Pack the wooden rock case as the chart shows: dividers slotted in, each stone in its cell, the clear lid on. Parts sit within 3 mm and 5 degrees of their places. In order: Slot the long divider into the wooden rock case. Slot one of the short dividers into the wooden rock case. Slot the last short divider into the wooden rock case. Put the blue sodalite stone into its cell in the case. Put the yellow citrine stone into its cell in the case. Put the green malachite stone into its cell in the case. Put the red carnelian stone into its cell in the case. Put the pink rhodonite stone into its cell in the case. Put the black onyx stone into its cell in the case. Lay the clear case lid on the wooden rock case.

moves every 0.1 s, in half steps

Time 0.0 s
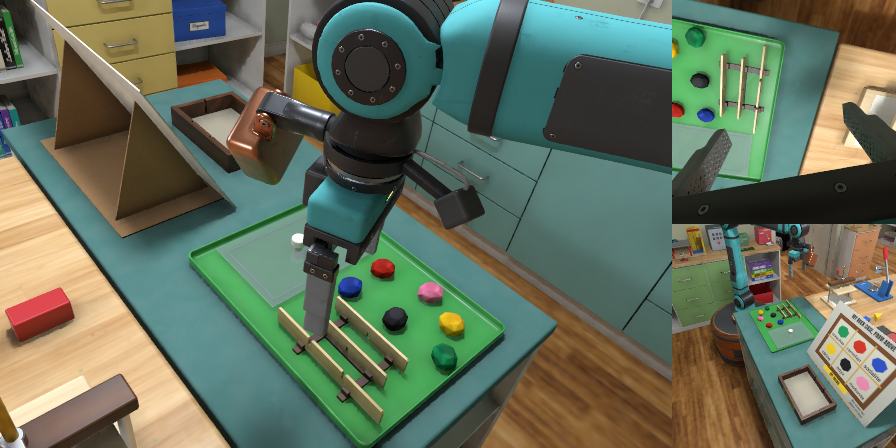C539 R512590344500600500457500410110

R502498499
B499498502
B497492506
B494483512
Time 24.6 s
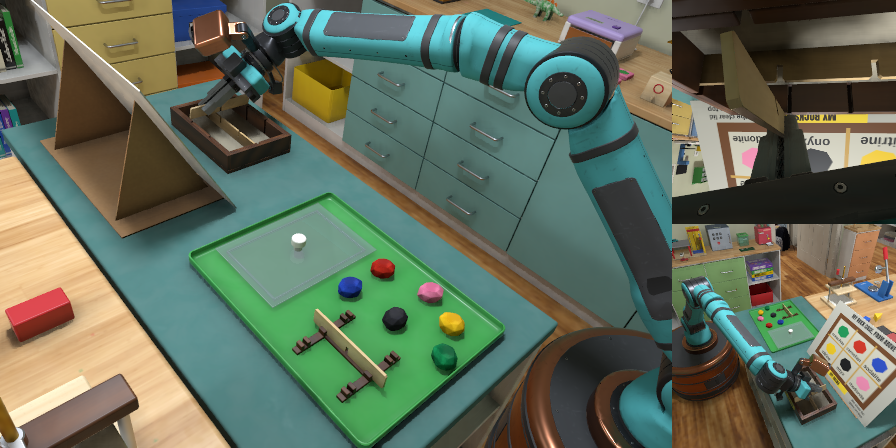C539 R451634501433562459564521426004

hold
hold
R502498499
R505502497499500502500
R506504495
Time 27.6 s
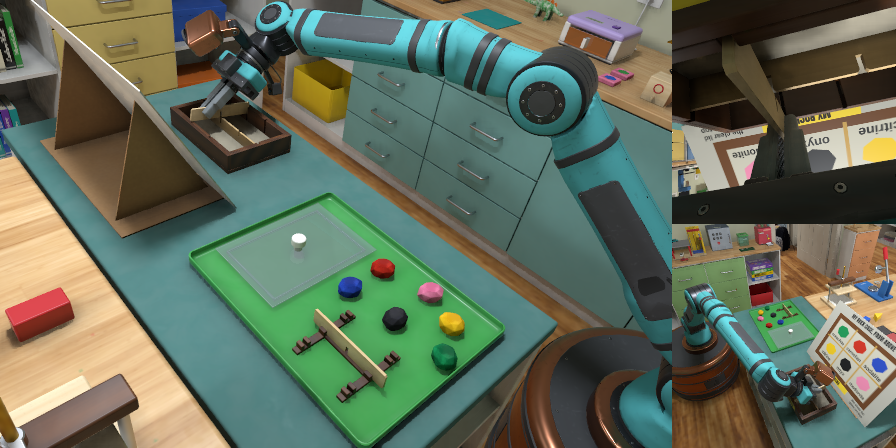C539 R451636500440562449565500424004

R504504499
R504508499
R502510499
R501512498
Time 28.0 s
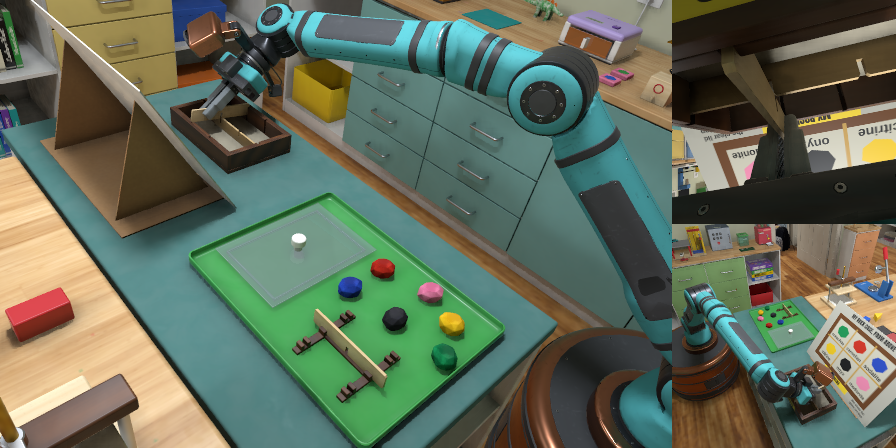C539 R451636500440562449565501424004

R501516498
R501518498
R501494498
hold
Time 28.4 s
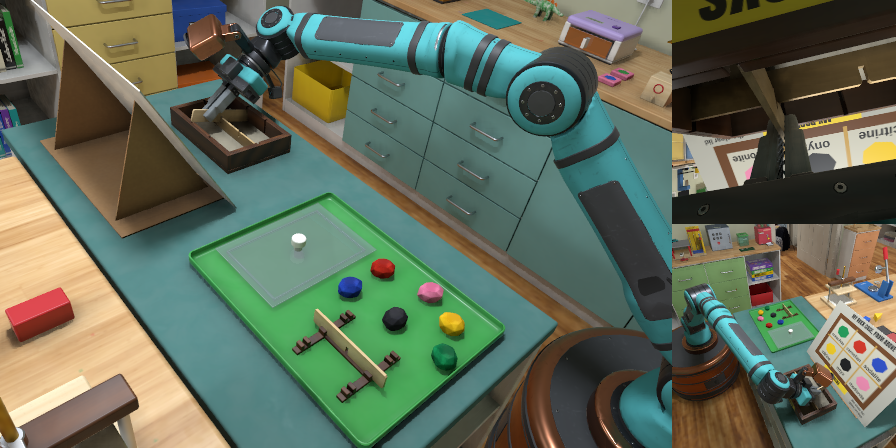C539 R452638501440562449565500424004

hold
hold
hold
hold
R503496497501500498500
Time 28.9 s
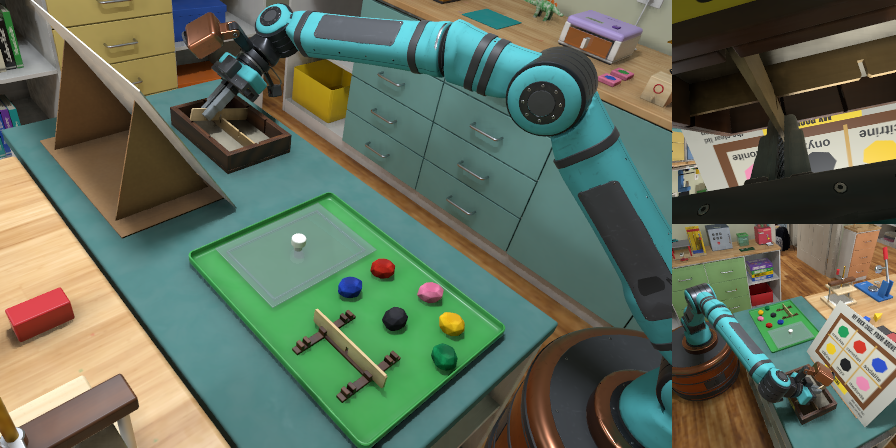C539 R451637500440562449565500424004

R503494497
R503486497
R502478499
R502472499
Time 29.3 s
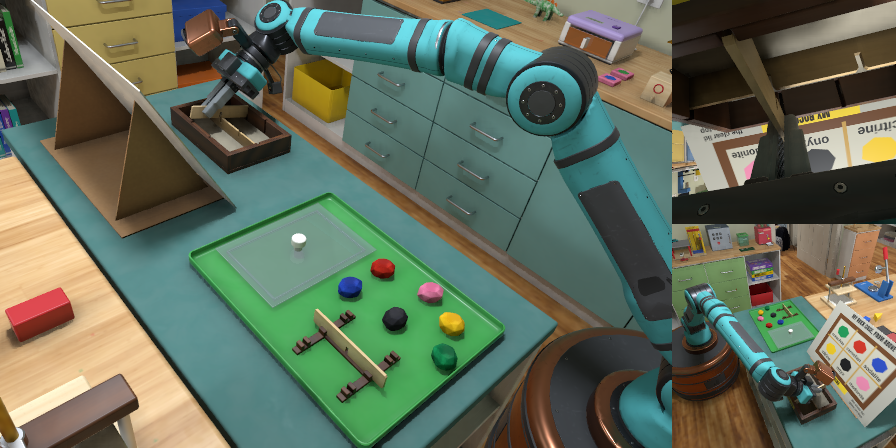C539 R451635500441563450565500424004

R502474499
hold
hold
R502494499
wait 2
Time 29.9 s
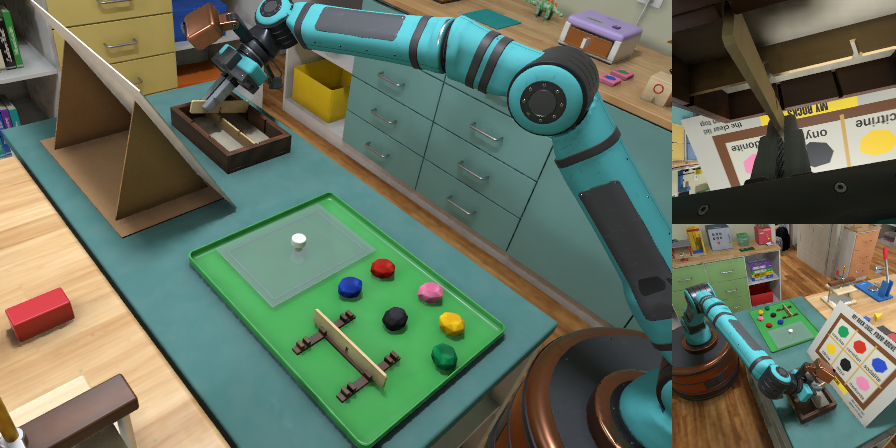C539 R451632500441563449565500424004

hold
R502498499504500499500
R502498499509500498500
R501500498515502498500
R502500501517502499500
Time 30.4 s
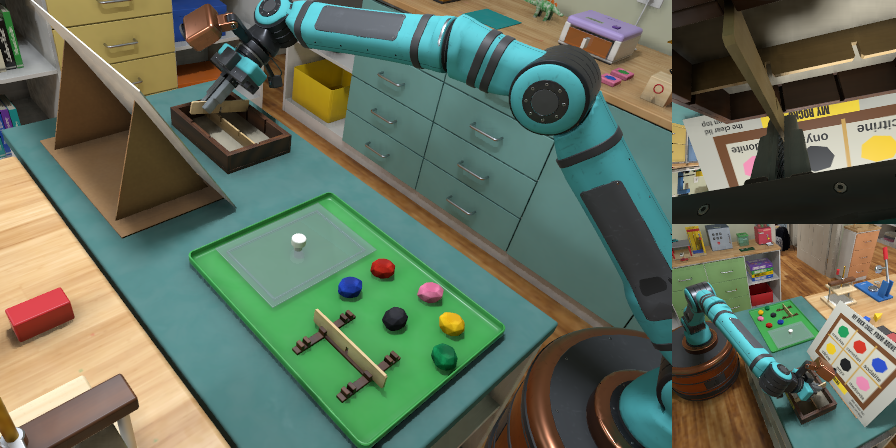C539 R451633500441566453565504424004

R502502501519502499500
R502502501519500499500
R502500501520500497500
R501500502520502497500
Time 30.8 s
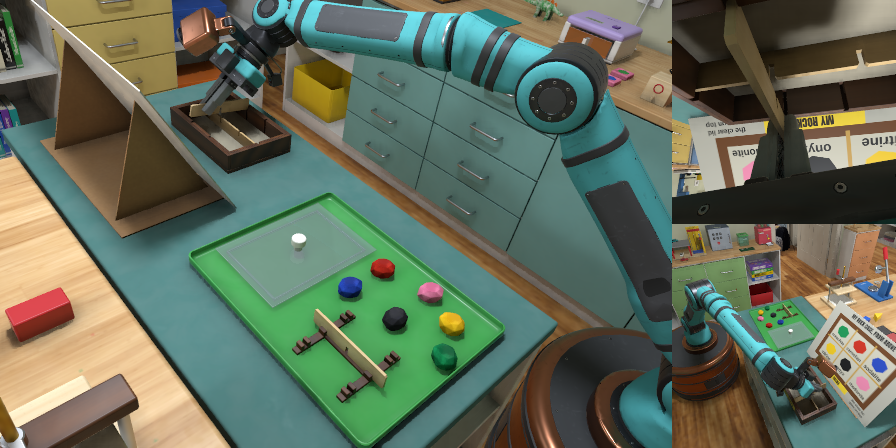C539 R451634500442571460564510424004

R501500502520502497500
R502500501519502499500
R502500501517500499500
R502500499515500498500
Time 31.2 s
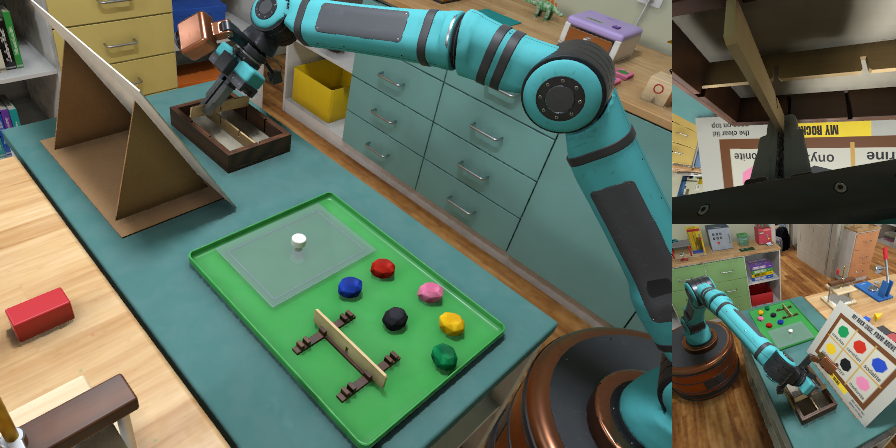C539 R451635501443576470564518425004

hold
hold
R502494501502500501500
hold
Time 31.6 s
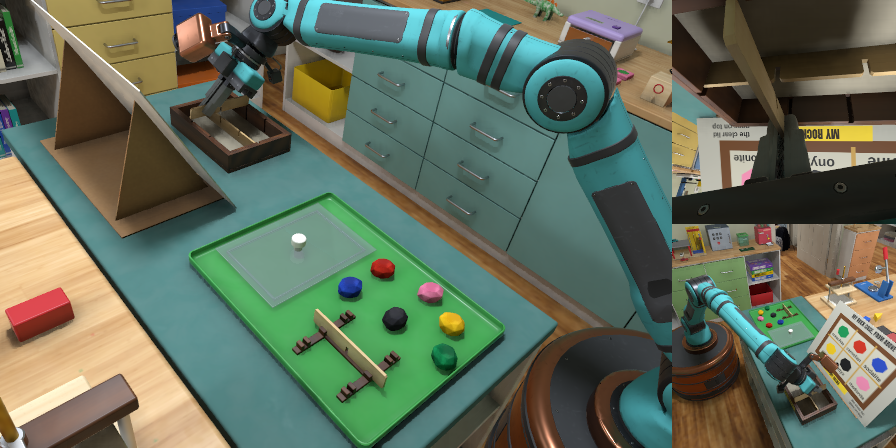C539 R451635501443577472564520426004

hold
R502496499
hold
R502498499
R502502499
R505506497502500499500
R506504495
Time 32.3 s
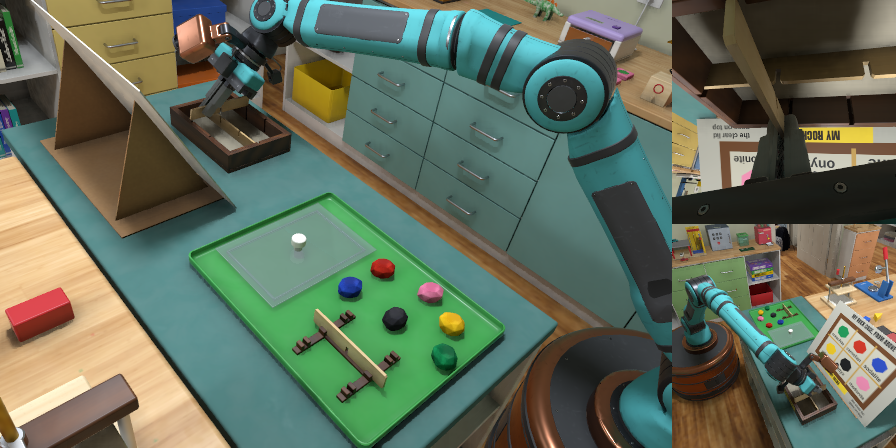C539 R451636501443578473564521426004

R506500493
R506500493
R504498493497500497500
R502500492490500491500
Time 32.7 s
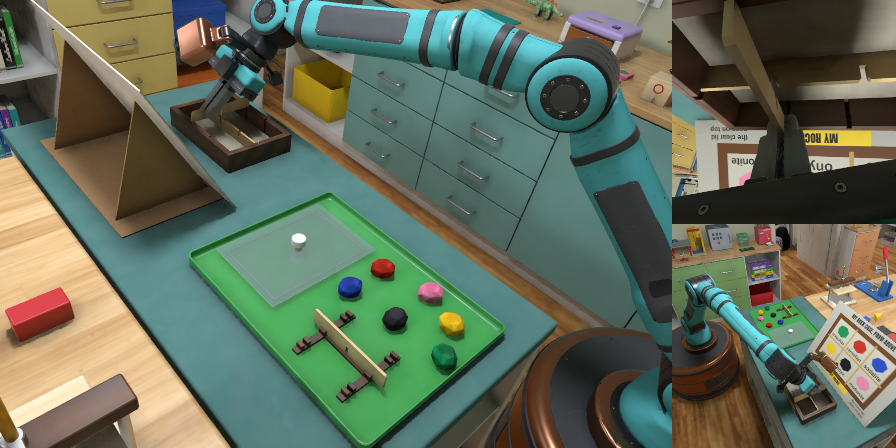C539 R452636500444578473564521426004

R499500496482500484500
R498502499478500481500
R501502502480500484500
R505502506485500487500
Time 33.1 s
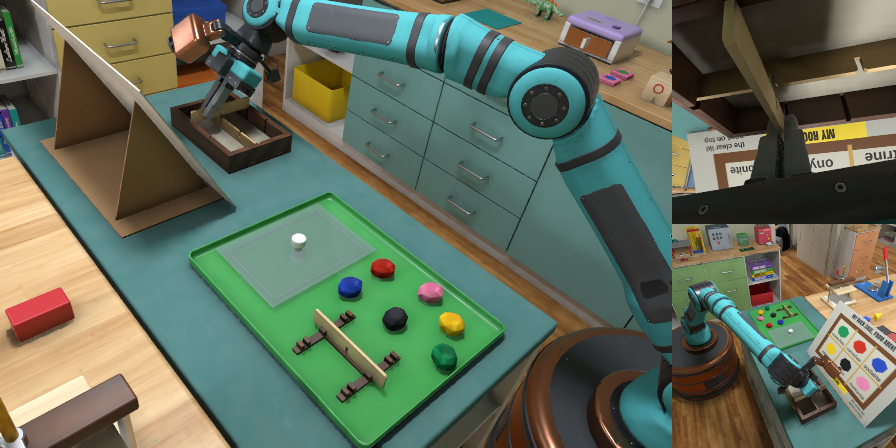C539 R452636500451579464566506425004

R505504506490500491500
R503506503
R502506499
R501508498
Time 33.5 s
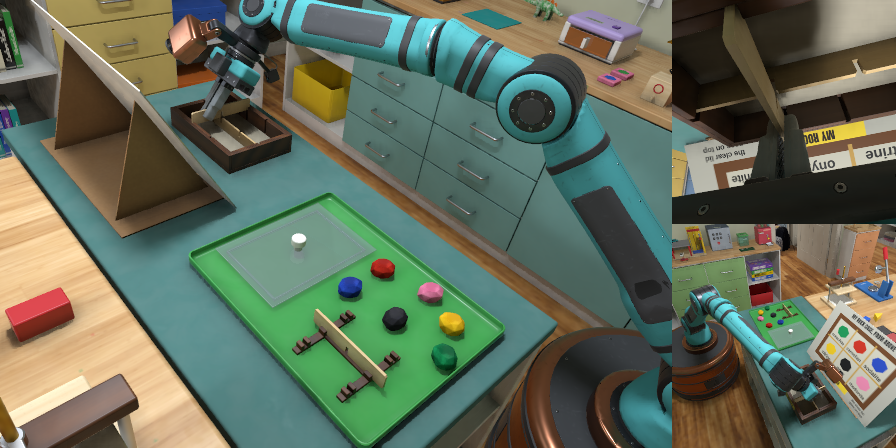C539 R452638501455580460566500425004

R499508496
R501510498
R501510498
R502510499
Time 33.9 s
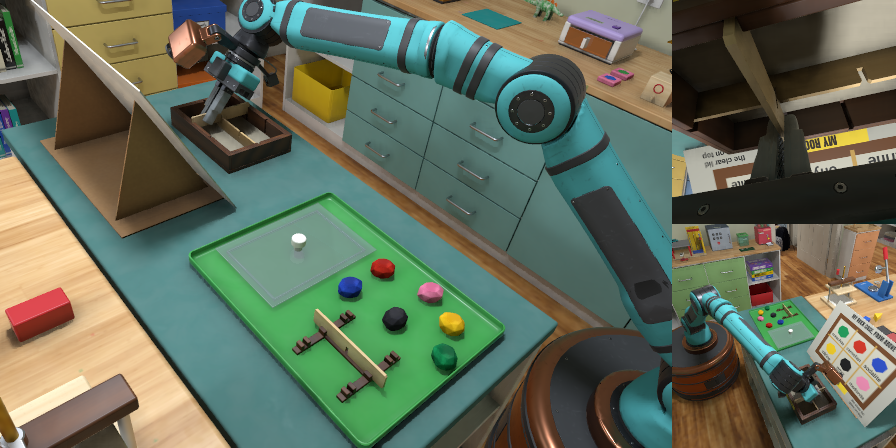C539 R452640501455580460566500425004

R501508498
R501508498
R502508499
R502510499
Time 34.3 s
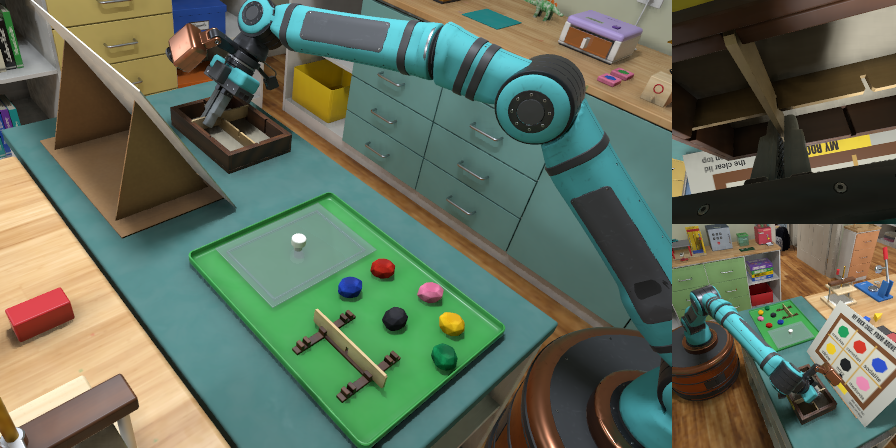C539 R452642501455580460566500425004

R502512499
R502508499
R502504499
hold
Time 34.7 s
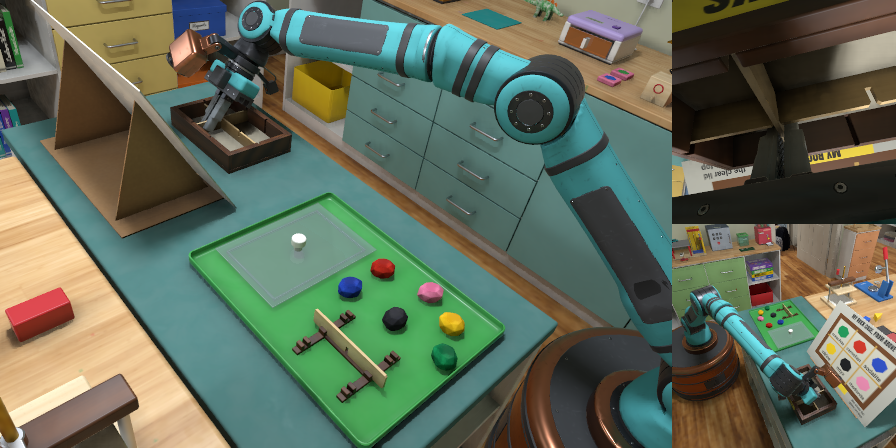C539 R452644501455580460566500425004

R501498498
hold
R501498498500500500511
hold
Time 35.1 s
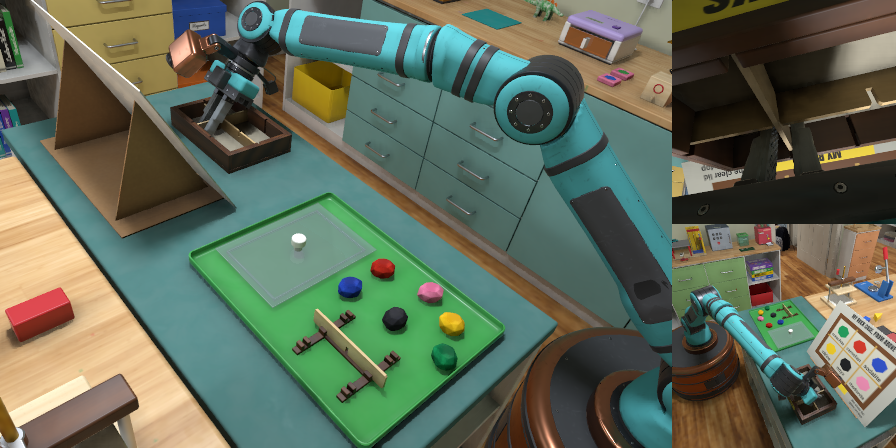C539 R452645501455580460566500425015

hold
hold
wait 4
R502478499
R503458497
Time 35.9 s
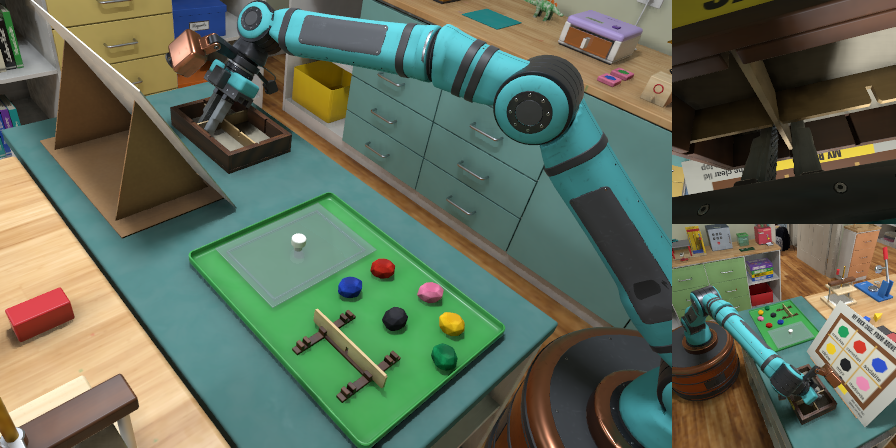C539 R451643501455580460566500425015

R507426492499504502500
R512410479499508502500
R530414448499518502500
R545432415499526502500
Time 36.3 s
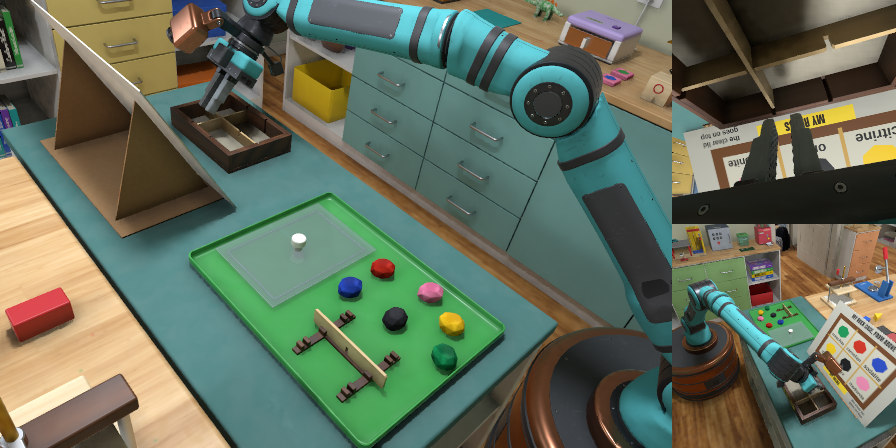C539 R454630495452579463561500420015

R560458388497532503500
R567476378498538506510
R568490372498542506500
R571494371499544504500
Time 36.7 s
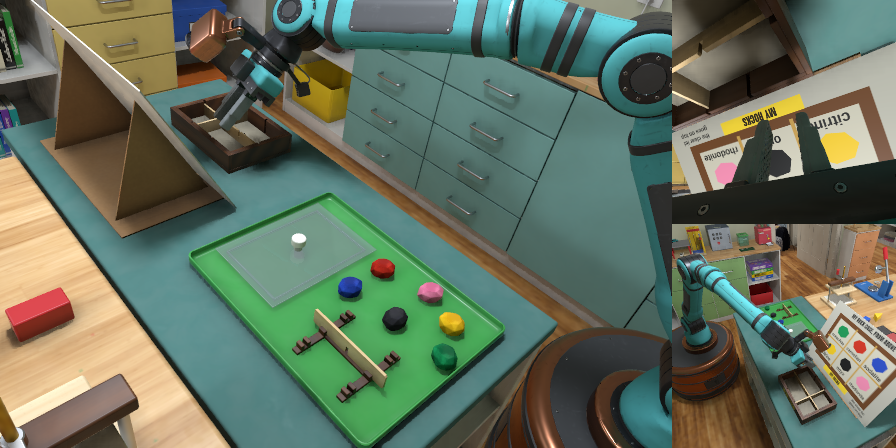C539 R465626474442577474540500409025

R571496371499546504500
R570498373498548506500
R568496372498550506500
R568496374500550506500
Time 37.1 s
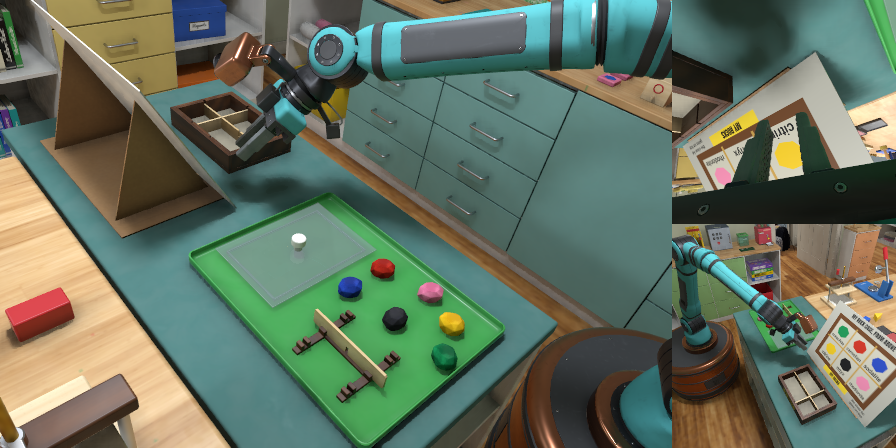C539 R476626451434575492512500401025

R564496381500546506500
R558496392500542506500
R551496404500538506500
R545496415500534506500
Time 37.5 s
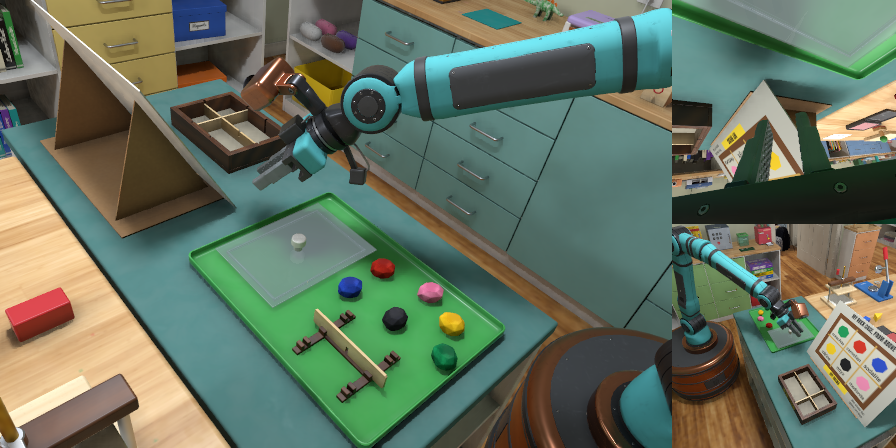C539 R485626433431572510486500401025

R541496424501530504500
R537496430501528504500
R537498430501528504500
R538498428501528504500
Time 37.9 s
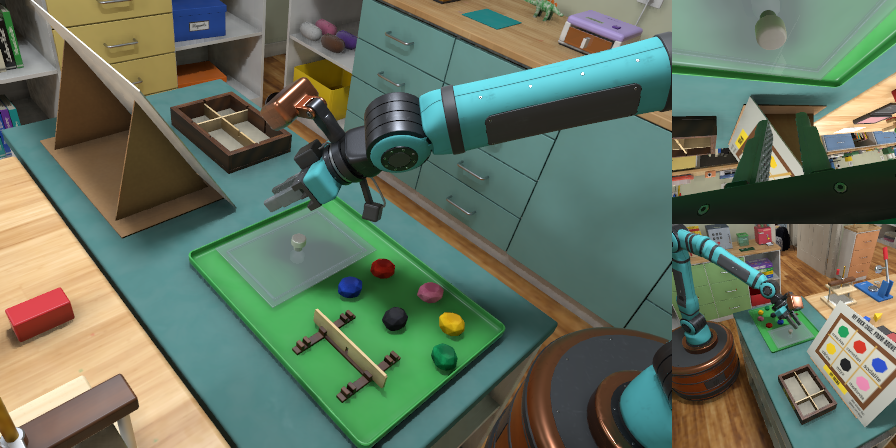C539 R492626420432570522469500405025

R544498419501532504500
R549496410503534505500
R556498393503540505500
R563496383504542507500
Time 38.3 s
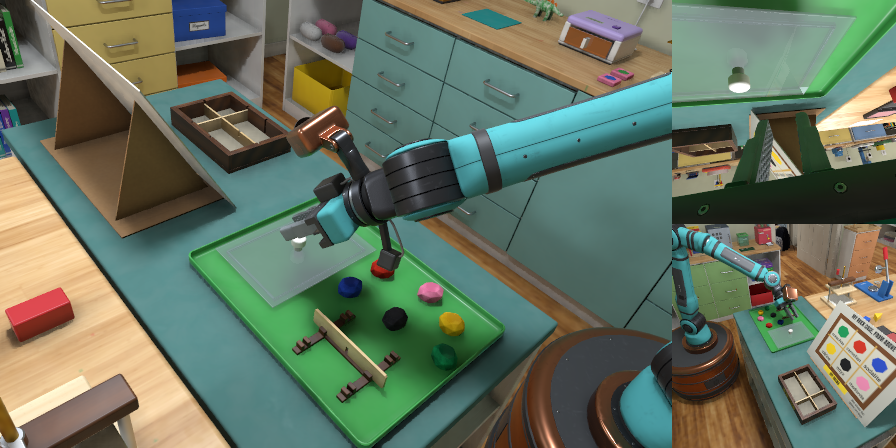C539 R500626403436568537450500414025

R568500374504544507500
R568506372504542507500
R562522380503536505500
R555538397503530503500
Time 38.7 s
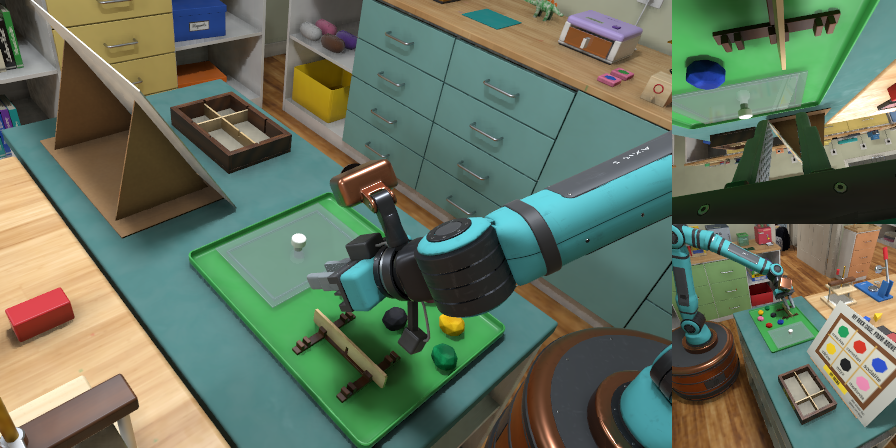C539 R510627384443564552432499427025

R539548430502522501500
R521548462502514501500
R510536488501508498500
hold
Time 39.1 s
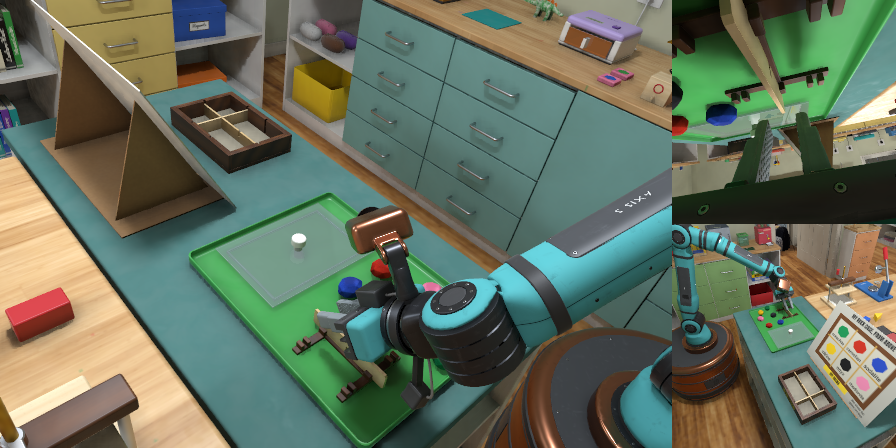C539 R514635374448562559425500434025

R502504501
hold
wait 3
R501498502
R503498505
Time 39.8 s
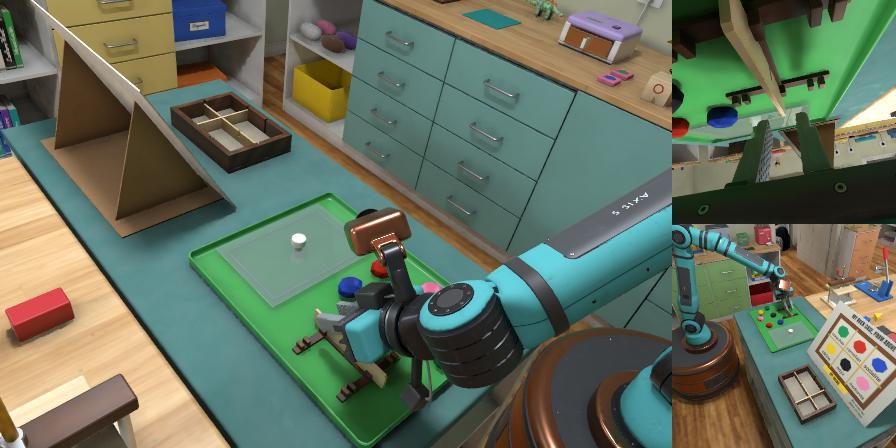C539 R515636374449563559425500434025

hold
hold
R501498502
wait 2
R500508500
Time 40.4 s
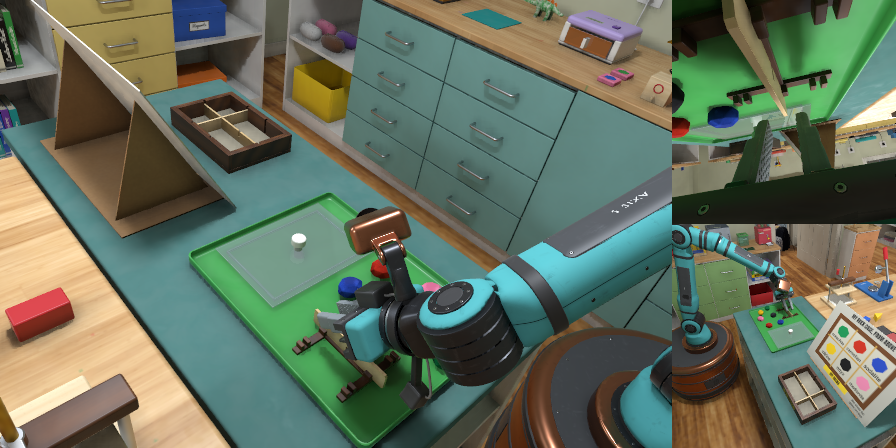C539 R515636375449563559425500434025

R501518498
R501528498
R500530500
R500526500
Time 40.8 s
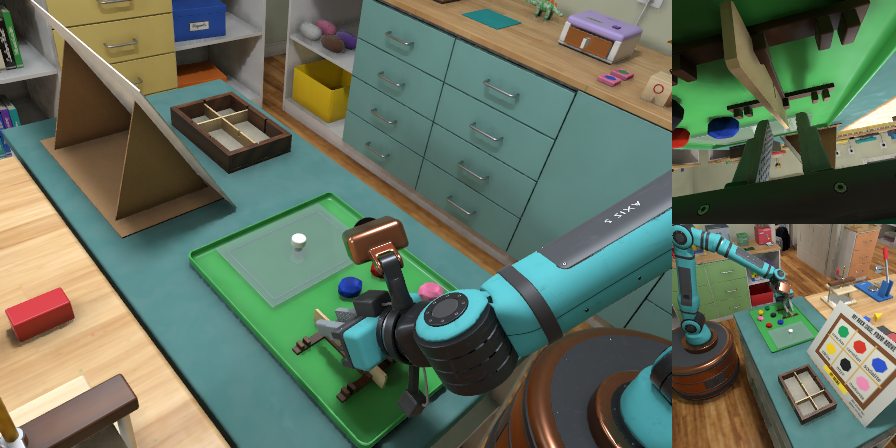C539 R514641375449563559425500434025

R502518501
R502508501
R501500502500500500476
R501498502
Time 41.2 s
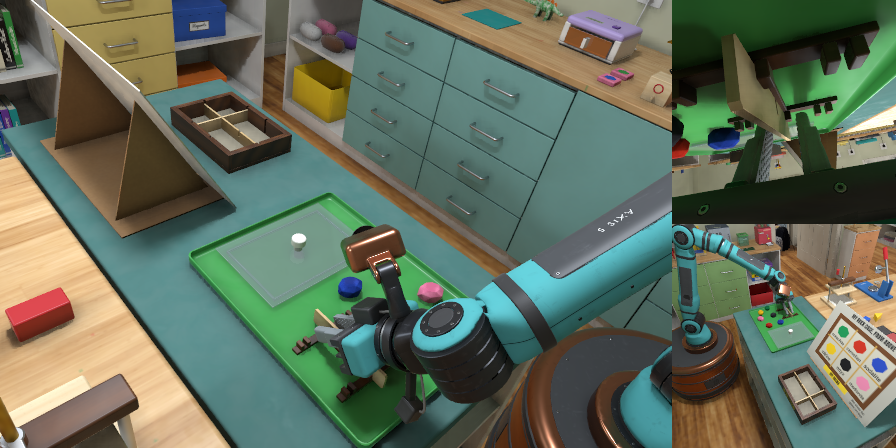C539 R514643375449563559425500434024

hold
hold
R502496501
R502480501
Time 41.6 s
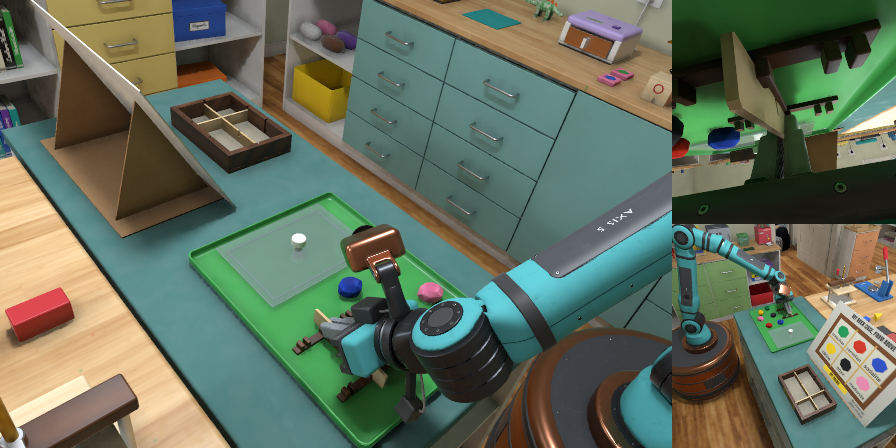C539 R514643375449563559425500434003

R501460502
R496428513498492499500
R487408532497482497500
R471410564498470493500
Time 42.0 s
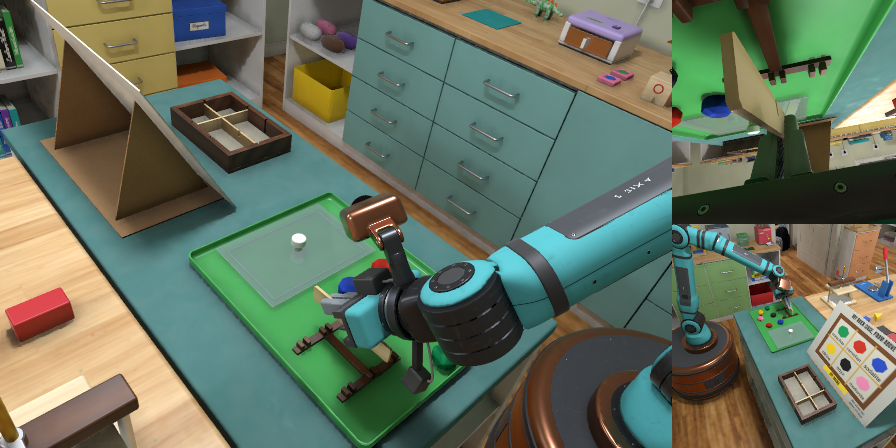C539 R513631378447564555429501430004

R456430595498464491500
R445458617500458492500
R441478624500454492500
R443490623502454494500
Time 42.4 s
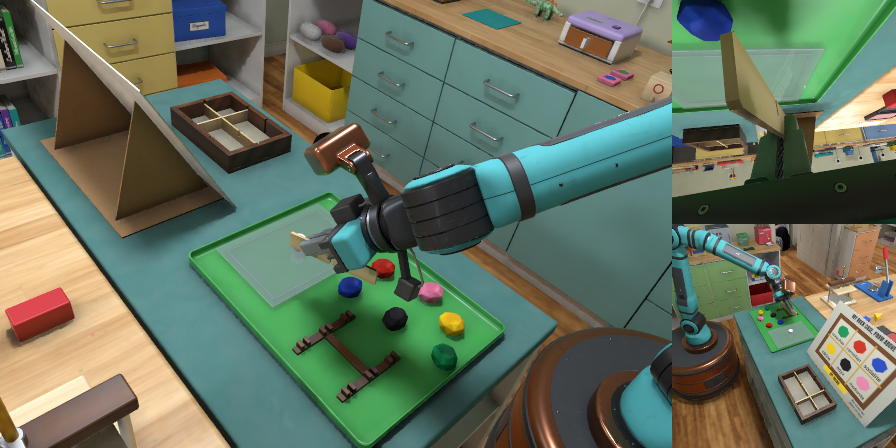C539 R504624398439568540449504414004

R446494615502454494500
R453496603504458495500
R459496592504462495500
R464498581505466497500
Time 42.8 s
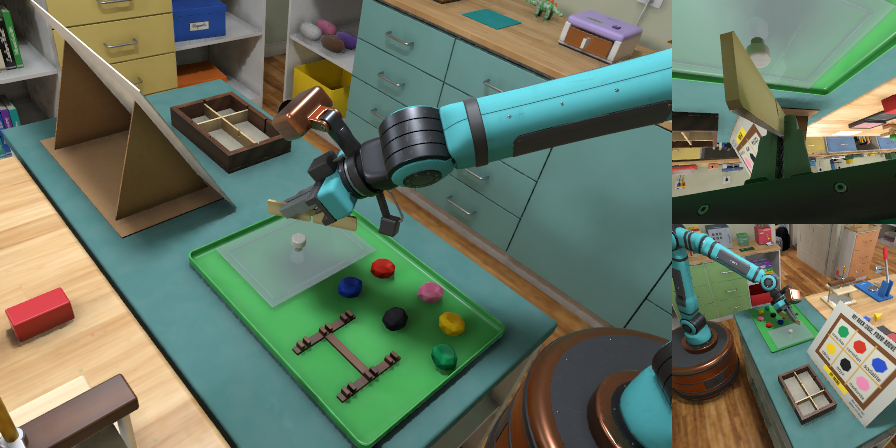C539 R496624416433570525472507404004

R466496573504468499500
R470496568504470501500
R471496564504470501500
R471496564504470499500
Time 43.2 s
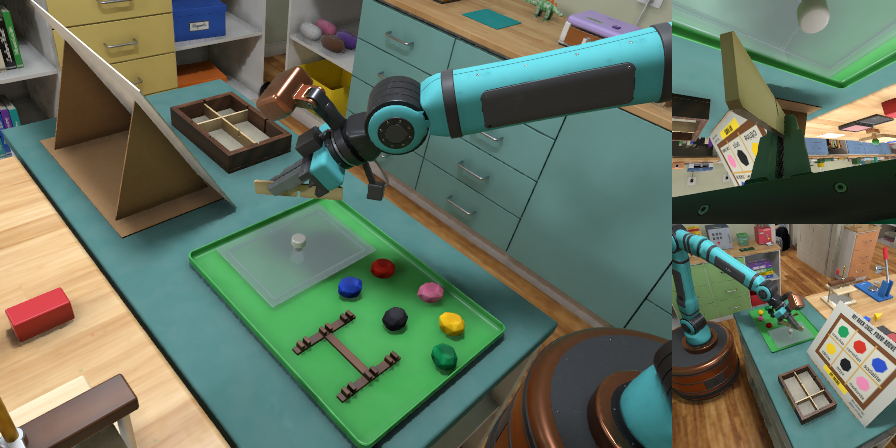C539 R491624427430570515488509401004

R468498566504470499500
R467496570504468501500
R464498575505466504500
R460496586505462506500
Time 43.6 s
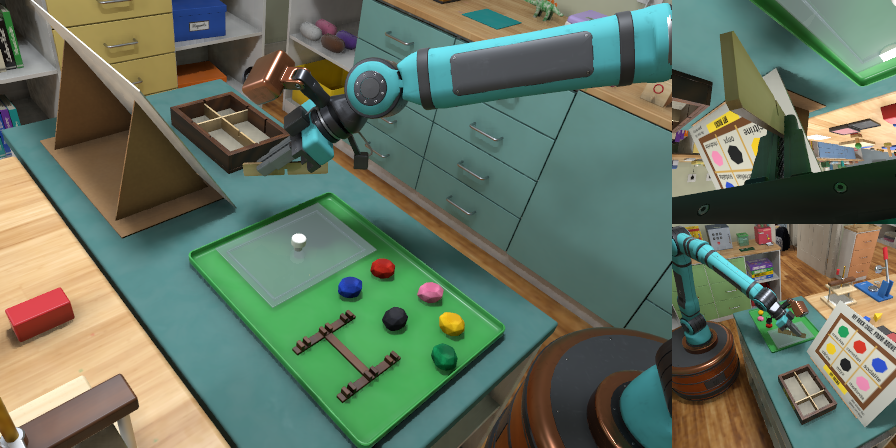C539 R484624441428570501510512401004

R455498597505458506500
R449496610504452507500
R443496619505450510500
R442496623505450512500
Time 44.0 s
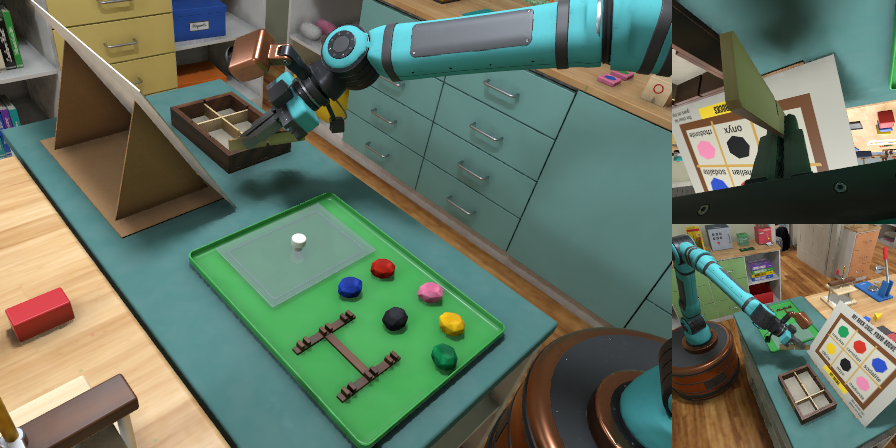C539 R475624461428567483537516408004

R441500624503452511500
R442506623501456511500
R446518615499462510500
R457532592499470510500
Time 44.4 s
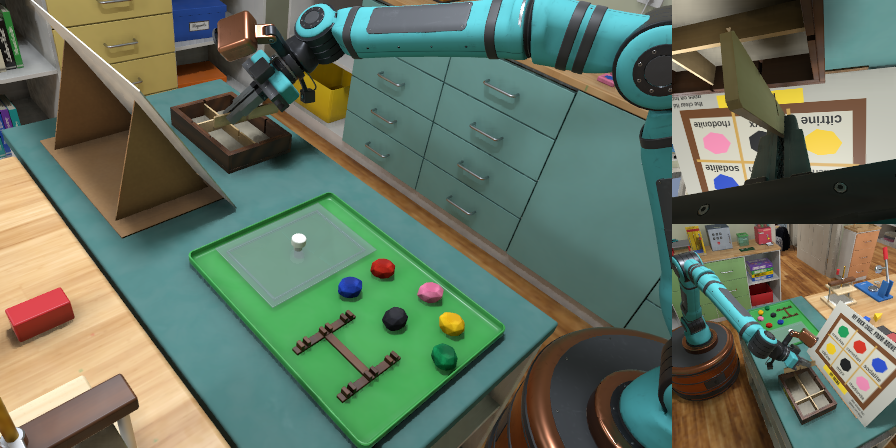C539 R466626480431564467556519420004

R471542564500478508500
R486538533499486504500
R494530513499492502500
R499518502
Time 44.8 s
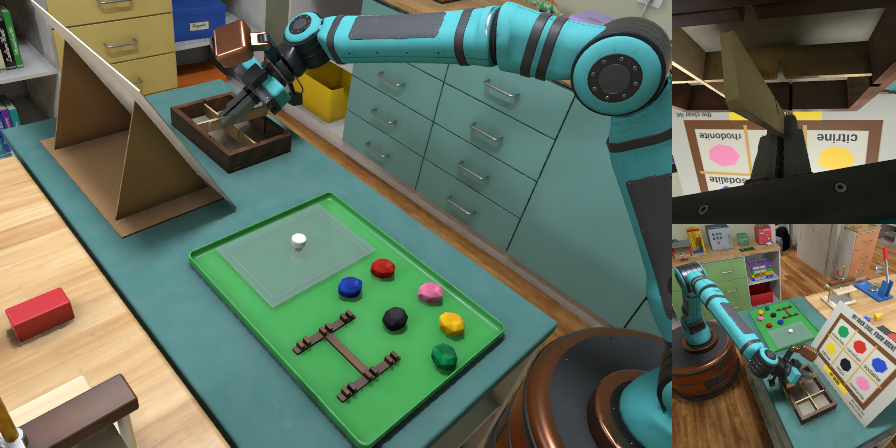C539 R462633489433561458564521426004

hold
hold
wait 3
R503496497
R504494495
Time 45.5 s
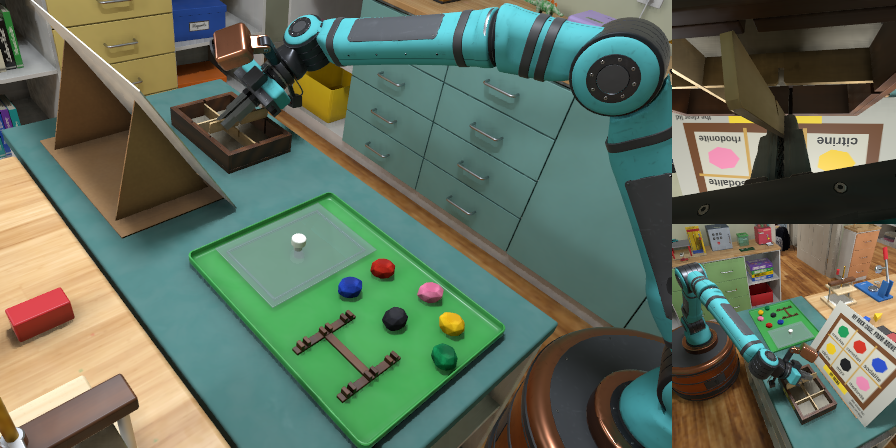C539 R462634489433561458564521426004

hold
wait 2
R501498498
R501500496
R504504495
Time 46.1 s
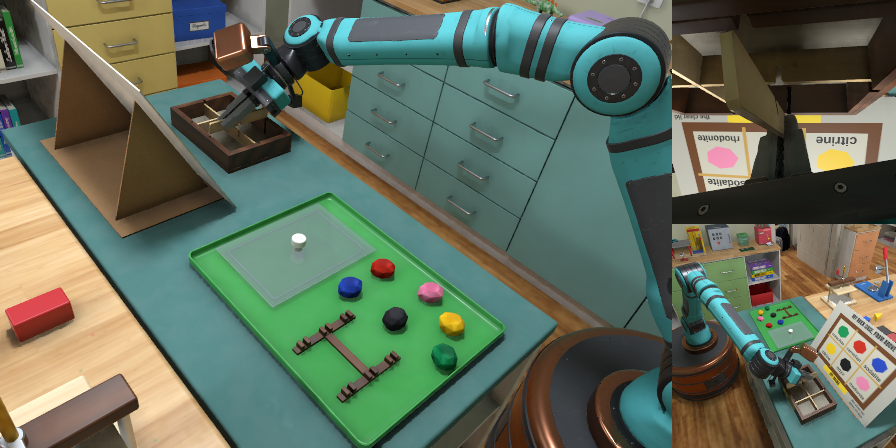C539 R462634488433561458564521426004

R506504495
R506502493
R506500493
R504500493498500499500
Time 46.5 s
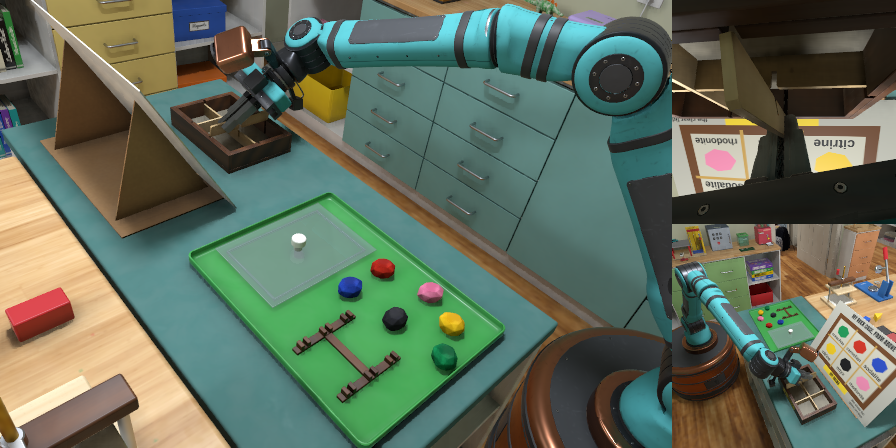C539 R463635487433561459564521426004

R502500494493500494500
R499500496487500488500
R499500498482500482500
R500500500478500481500
